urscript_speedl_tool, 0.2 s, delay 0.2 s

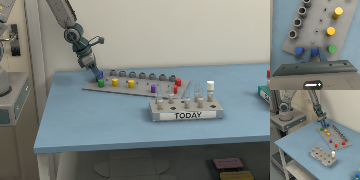R -162 613 1666, 43 90 8, 14 2 -99, 25. Base. Camera 1492, -1 38 93, 100 1 0

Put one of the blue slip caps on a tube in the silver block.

speedl(in_tool([0.175, 0.083, -0.015, 0.00, 0.00, 0.00]), a=5)
rq_move(204)
set_base([0.000, 0.000, 0.00])
